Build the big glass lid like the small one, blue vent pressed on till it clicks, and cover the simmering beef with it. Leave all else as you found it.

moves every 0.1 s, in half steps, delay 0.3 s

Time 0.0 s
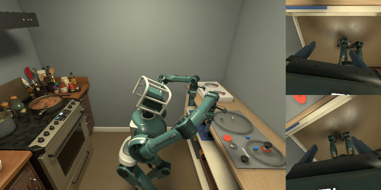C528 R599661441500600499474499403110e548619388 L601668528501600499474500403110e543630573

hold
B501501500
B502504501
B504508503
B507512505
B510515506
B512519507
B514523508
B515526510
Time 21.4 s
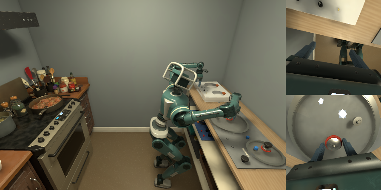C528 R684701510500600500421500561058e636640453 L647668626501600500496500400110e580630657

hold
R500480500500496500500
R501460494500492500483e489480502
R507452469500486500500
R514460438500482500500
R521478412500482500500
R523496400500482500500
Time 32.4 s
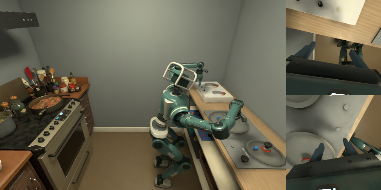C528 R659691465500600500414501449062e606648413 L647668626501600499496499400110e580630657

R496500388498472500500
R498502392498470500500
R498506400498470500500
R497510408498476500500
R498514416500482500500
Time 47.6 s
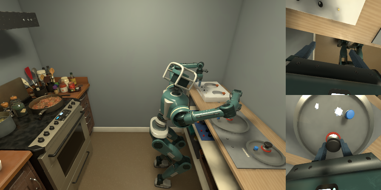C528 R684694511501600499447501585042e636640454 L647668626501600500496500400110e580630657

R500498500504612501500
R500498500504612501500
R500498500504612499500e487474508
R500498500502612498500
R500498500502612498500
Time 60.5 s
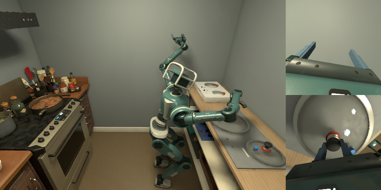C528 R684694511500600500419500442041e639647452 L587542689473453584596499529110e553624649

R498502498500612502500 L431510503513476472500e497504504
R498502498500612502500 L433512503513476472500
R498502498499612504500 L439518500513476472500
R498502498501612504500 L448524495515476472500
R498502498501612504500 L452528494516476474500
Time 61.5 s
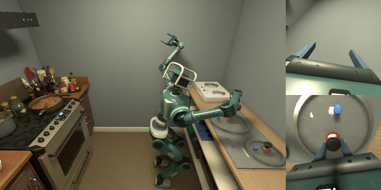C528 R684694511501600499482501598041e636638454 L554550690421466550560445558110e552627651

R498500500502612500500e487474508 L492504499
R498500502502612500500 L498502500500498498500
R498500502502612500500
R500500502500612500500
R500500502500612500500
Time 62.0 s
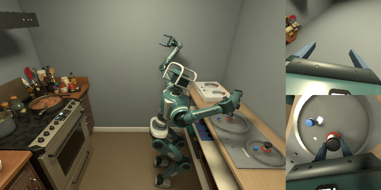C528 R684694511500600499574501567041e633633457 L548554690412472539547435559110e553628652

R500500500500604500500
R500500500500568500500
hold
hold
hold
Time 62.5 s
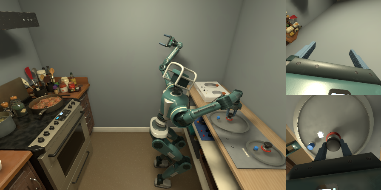C528 R684694511500600500597500475041e630627460 L548554689412473538546434560110e553628652

hold
hold
hold
R502502500
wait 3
R502502500500500500511
R502502500500492500500
R500502500500456500500
R498500500500418498500
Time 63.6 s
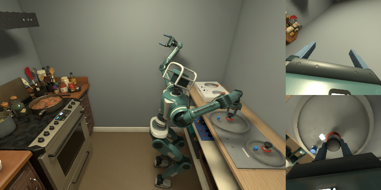C528 R684694511500600500593500464041e630627460 L548554689412473538546434560110e553628652

R500500500500398498500
R500500500500394500500e508518489
R500500500500394500500
R500500500500394500500
R500500500500396498500
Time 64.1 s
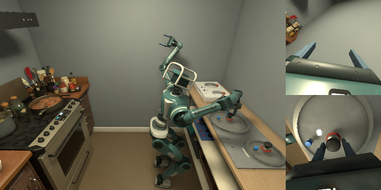C528 R684694511500600500599500511052e632630458 L548554690412473538546434560110e553628652

R500500500500396498500
R500500502500394500500
R500500500500394500500
R500500500500394498500e505514493
R500500500500396498500
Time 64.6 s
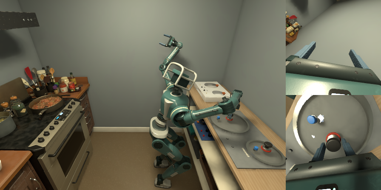C528 R684694511500600500549500587052e634635455 L548554690412473538546434560110e553628652

R500500502500394500500
R500502500500394500500
R500500498500396498500
R500500500500396498500
R500500500500394500500e504510499
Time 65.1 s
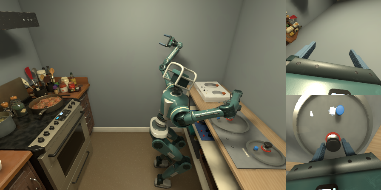C528 R684694511500600500457500590052e636640454 L548554690412473538546434560110e553628652

R500502500500394500500
R500500500500396498500
R500500500500402498480
R500500500500438500500
R500500500500484500500
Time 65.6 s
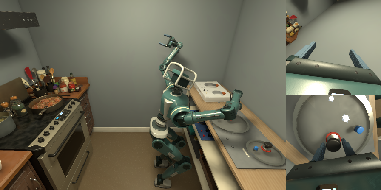C528 R684694511500600500402500518052e638644452 L548554690412473538546434560110e553628652

R500500500500542500500
R500500500500584502500
R500500500500606502500e493480505
R500500500500610502500
R500500500500610502500
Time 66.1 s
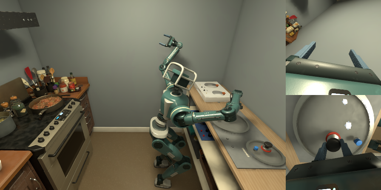C528 R684694511500600500401500484042e638646452 L548554690412473538546434560110e553628652

R500500500500612502500
R500500500502612502500
R500500500502610502500e493480507
R500500500502610502500
R500500500502610502500
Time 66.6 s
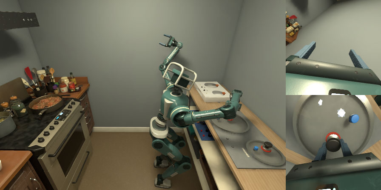C528 R684694511501600500431501573041e637641453 L548554690412473538546434560110e553628652

R500500500502610502500
R500500500502606500500
R500506500502582500500
R500512500502558500500
R500514500502556500500e495490503
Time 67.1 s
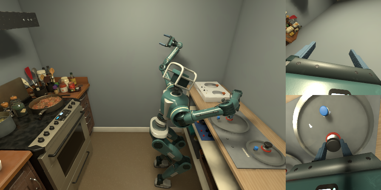C528 R684694511500600499523501597041e635637455 L548554690412473538546434560110e553628652

R500514500502566500500
R500514500502574500500
R500514500502576498500
R500514500500576498500
R500514500500576500500
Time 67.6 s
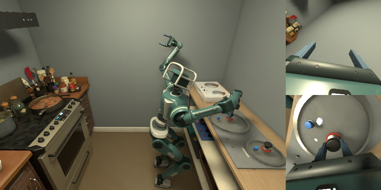C528 R684694511500600499577501564041e633633457 L548554690412473538546434560110e553628652

R500514500500578500500
R500514498500574500500
R500514498500550500500
hold
R500512498
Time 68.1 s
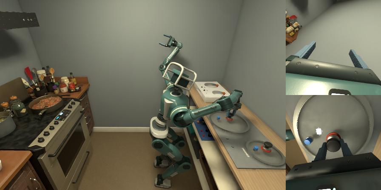C528 R684694511500600500600500504041e632630459 L548554690412473538546434560110e553628652

hold
R500508498
R500492498
R500470498
R499440496
R497416493
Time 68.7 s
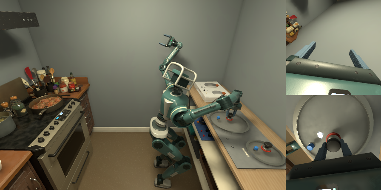C528 R684695511501600500599499484042e631628459 L548554690412473538546434560110e553628652

R492410476500504498500
R487422455500512500500e465470476
R481436432500520500500e458472459
R476446415500522500500e453478444
R473450404500524500500e450486437
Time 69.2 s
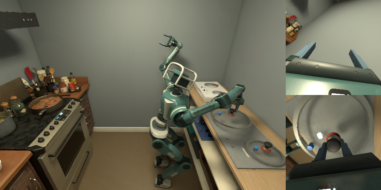C528 R683679507500600500598500480042e628624459 L548554690412473538546434560110e553628652

R473452404500524500500e449490439 L498500500
R474456402500524500500e449494443
R472456402500524500500
R472458402500526500500
R472460402500526500500
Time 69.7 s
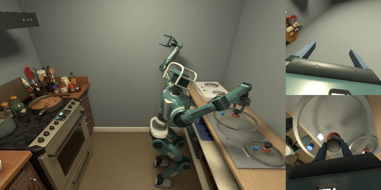C528 R677667484500600500591500459042e616620445 L548554689412473538546434560110e553628652

R472464402498524500500
R472466400498524500500e464524449
R472468400500524500500e465526452
R472470398500526500500e464520460
R472470400500526500500
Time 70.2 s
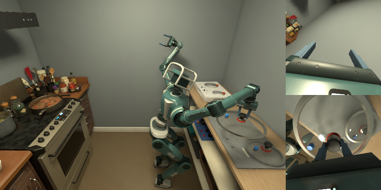C528 R669659458500600500580500440042e603620431 L548554689412473538546434560110e553628651

R474472402500526500500e475526467
R476474411500522500500
R478478425500518500500
R484482449498514498500
R491486470498508498500
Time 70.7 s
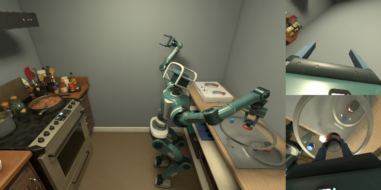C528 R662653432500600500564500423042e595627421 L548554689412473538546434560110e553628652

R498490488500504500500
R498492498
hold
hold
hold
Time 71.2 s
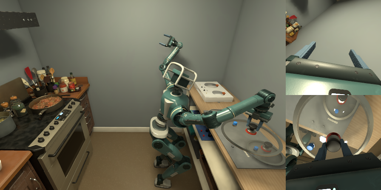C528 R659651422500600501556500417042e592629417 L548554689412473538546434560110e553628652

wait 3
R499492504
hold
hold
R498492502
hold
hold
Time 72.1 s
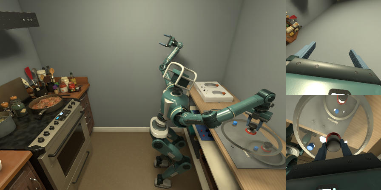C528 R659651422500600500557500418042e592629418 L548554689412473538546434560110e553628652

B499499497
B497497493
B494495487
B491493482
B489491477
B486488472
B484486466
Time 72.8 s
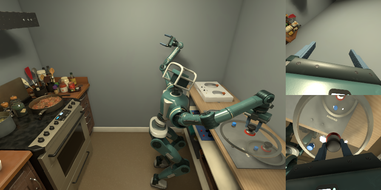C528 R654651418500600500554500416042e589629416 L551554688413473541548434558110e554628651

B481485461
B479484457
B477482452
B475480448
B473478443
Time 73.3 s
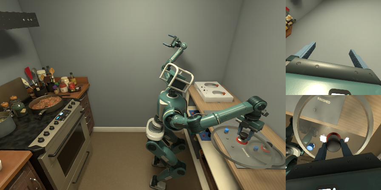C528 R631651402500600500544500410042e568629408 L560554682418473551554434552110e559628645

B471477439
B469476435
B466475432
B464473428
B463472425
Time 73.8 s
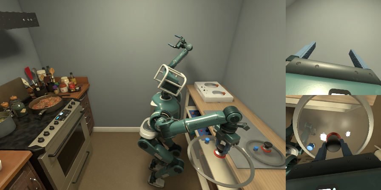C528 R588651380500600500525500403042e528629399 L575554669430473566564434540110e566628634

B462471422
B461471420
B460470418
B459469416
B457469414
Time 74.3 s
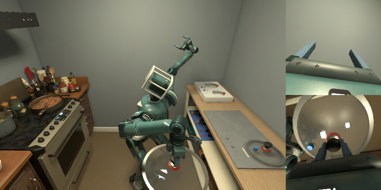C528 R525651366500600500498500400042e474629400 L590554648450473582572434522110e571628617

B456468412
B456468411
B456467410
B456468410
B455467410
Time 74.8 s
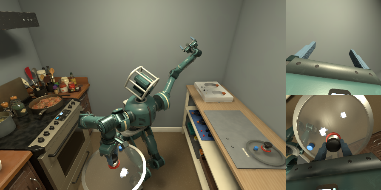C528 R451651372500600500467500405042e413629420 L599554620478473594575434499110e572628596

B455468410
B456468411
B457468412
B457468413
B458468414
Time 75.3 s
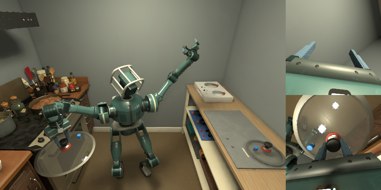C528 R378651402500600500439500421042e358629459 L599554589510473596571434474110e566628575

B459469416
B460470418
B461471420
B462472423
B463473426
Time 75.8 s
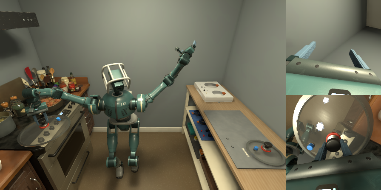C528 R322651451500600500417500444042e320629512 L589554560539473588559434454110e553628557

B465474430
B468475433
B470476436
B471477440
B473479444
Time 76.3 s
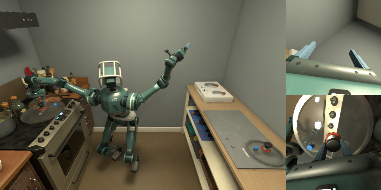C528 R288651506500600500405500468042e302629566 L575554539561473574545434439110e539628546

B475481449
B478482453
B480484458
B483486463
B485488468
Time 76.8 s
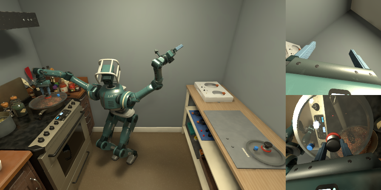C528 R272651553500600500401500488042e299629610 L560554526575473560531434431110e526628540

B487489473
B490491479
B492493484
B495496489
B497498494
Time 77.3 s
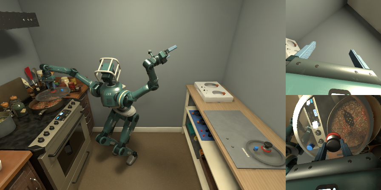C528 R267651581500600500400500500042e302629637 L550554520582473551523434428110e517628537

hold
hold
hold
hold
R498494500
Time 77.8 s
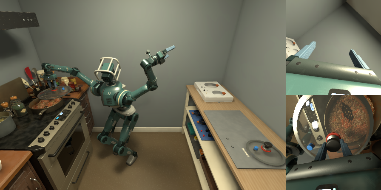C528 R267651588500600500400500503042e303629644 L548554519583473548521434427110e515628537

R484500497
R465510492
R437522488
R417530484
R410536483
R412536483
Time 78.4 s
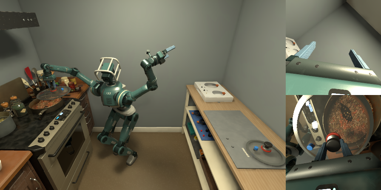C528 R263652587501600500400501503042e302630642 L548554519583473548521434427110e515628537

R429536486
R451536490
R477536494
R494534499
R504528501
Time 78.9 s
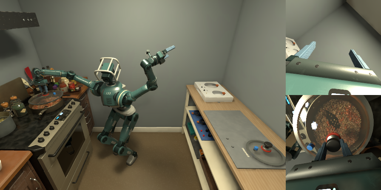C528 R242663583501600500400501503042e297634626 L548554519583473548521434427110e515628537

R504520503
R502514500
R502512500
R504506501
hold
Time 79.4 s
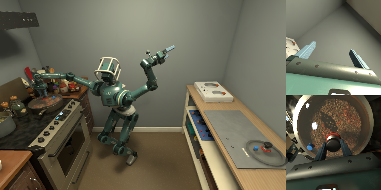C528 R238673582500600500400500503042e295638627 L548554519583473548521434427110e515628537

hold
hold
hold
R500512500500498498522
hold
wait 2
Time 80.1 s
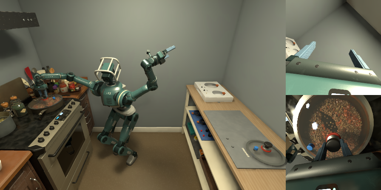C528 R239674582500600499400500503042e295638628 L548554519583473548521434427110e515628537

hold
hold
hold
hold
hold
hold
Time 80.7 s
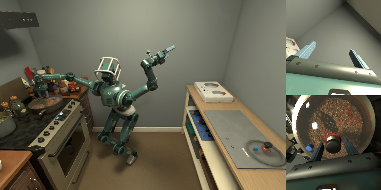C528 R239675582501600500400501502064e295639628 L548554519583473548521434427110e515628537

hold
R498500500
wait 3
R502478500
R504452501
R515424505
R531414511
R550426518
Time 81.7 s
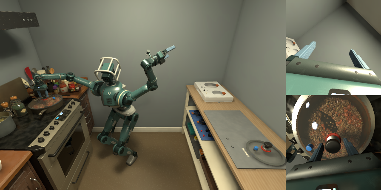C528 R238674582501600500400501502064e295639627 L548554519583473548521434427110e515628537

R563452523
R553474521
R534486514
R515494505
hold
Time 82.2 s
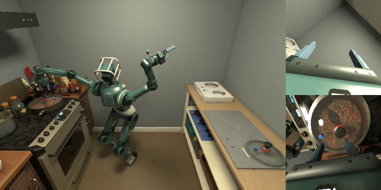C528 R248656585500600500400500502064e299632631 L548554519583473548521434427110e515628537

hold
hold
hold
hold
hold
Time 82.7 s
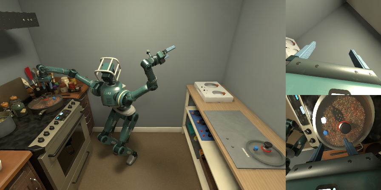C528 R253654587500600500400500502064e300631636 L548554519583473548521434427110e515628537

hold
hold
hold
hold
hold
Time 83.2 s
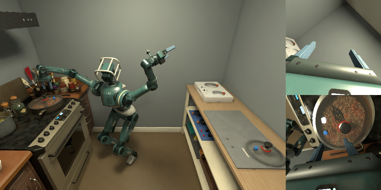C528 R253654587501600500400501502064e300631636 L548554519583473548521434427110e515628537

done
